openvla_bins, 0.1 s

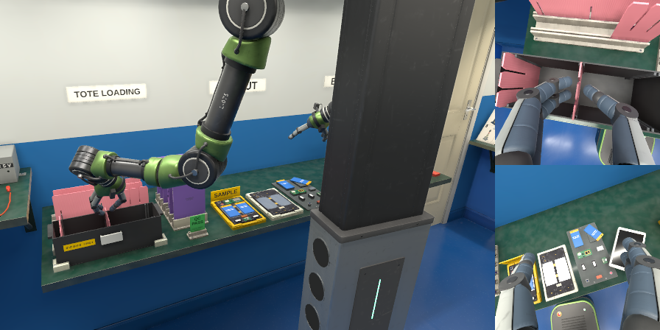R 253 -118 1462, -23 47 85, 96 -1 26, 126, tips 0 -75 146, 12 74 147, -12 74 147. L -461 142 1149, -35 69 64, 84 -7 53, 17, tips 0 17 146, 12 -16 146, -12 -16 147. Base. Camera 1542, 3 -93 -37

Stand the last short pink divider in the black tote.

128 128 128 128 128 128 255 128 128 128 128 128 128 128 128 128 127 124 132 130 115 124 33 128 128 128 128 128 128 128 128 128 128 128 128
